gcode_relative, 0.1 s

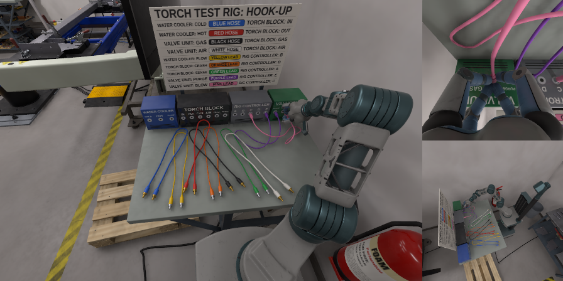R 681 -310 93, 70 0 -72, 50 72 49, 4, tips 0 -14 152, 21 0 156, 0 9 151, -8 0 150. Base. Head -6 49. Camera 19 156 687, 66 -7 -75, -10 -100 0

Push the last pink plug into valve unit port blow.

G91 G1 X1.0 Y-0.2 Z-0.7 A0.0 B0.0 C0.0 S0.0
